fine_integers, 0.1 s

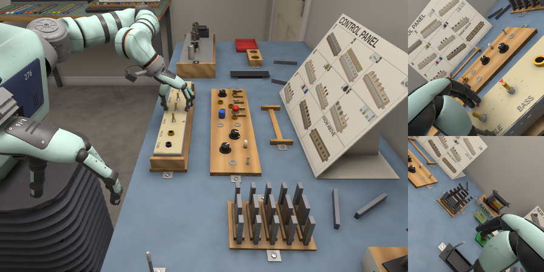R 397 -331 196, -1 0 -100, 100 0 -1, 81, tips 13 -10 103, 18 89 104, 3 90 105. L 470 126 50, 0 0 -100, -100 -1 0, 48, tips 12 -9 105, 18 -68 105, 4 -71 105. Base. Camera 563 -573 457, -2 81 -59, 100 1 -1
39692,-33062,19595,-22200,-22155,33,8060,1261,-1034,10330,1782,8898,10428,339,8962,10528,46986,12627,5041,22291,-22126,10,4819,1167,-899,10464,1828,-6846,10522,369,-7111,10514,0,0,0

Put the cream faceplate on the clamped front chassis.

39724,-33045,19576,-22198,-22154,33,8060,1258,-1031,10331,1785,8896,10429,337,8961,10529,46923,12653,4993,22276,-22109,-28,3345,1267,-1795,10464,1728,-6442,10522,368,-6907,10514,17,0,1
